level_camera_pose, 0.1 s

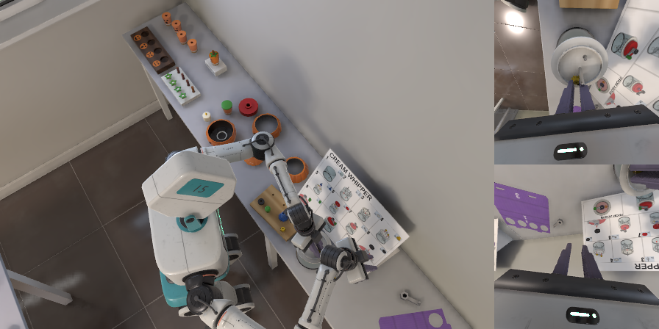R 293 1387 333, 56 82 13, -22 0 97, 26. L 144 1530 412, 31 92 -24, 63 -1 78, 14. Base. Camera 2479, -7 89 46, 100 8 0
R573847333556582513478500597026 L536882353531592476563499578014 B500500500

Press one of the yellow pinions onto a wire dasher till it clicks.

R574847333556582513478500597026 L536882353528593478562500578000
